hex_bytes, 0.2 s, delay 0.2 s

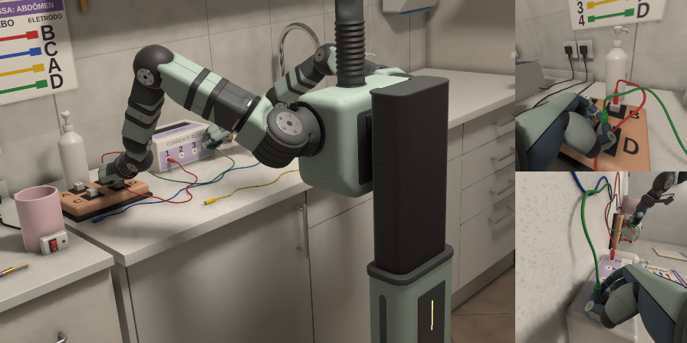R -202 575 1924, -57 68 46, -69 -9 -72, 1, tips 20 29 90, 16 48 91, 6 38 52, -9 37 46. L -422 551 1612, -1 66 75, 100 8 -5, 2, tips 17 -28 90, 16 -47 91, 6 -38 53, -8 -36 47. Base. Camera 614, -3 33 94, 100 8 0

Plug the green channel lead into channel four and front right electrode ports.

7F880780680B7F47E2FFF8008008008008008008008008008008008007EF8008017ED7FE808FFF8008008008008008008008008008008008008018007FD
